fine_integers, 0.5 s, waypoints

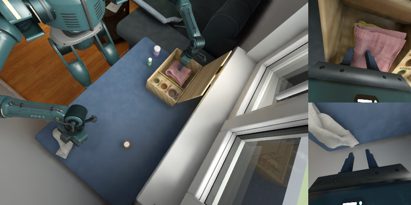R 502 -369 867, 12 -52 -85, 98 22 1, 36. L 496 384 805, 2 -9 -100, 21 -97 10, 36. Base. Camera 693 -198 1576, -15 33 -93, 64 75 17
50170,-36946,86654,16702,20738,-4681,3566,49650,38420,80514,30294,3240,125,3612,0,0,0

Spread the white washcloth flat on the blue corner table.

50169,-36947,86659,16703,20737,-4679,3566,49435,39389,81954,30878,3307,23,3632,-2,11,1
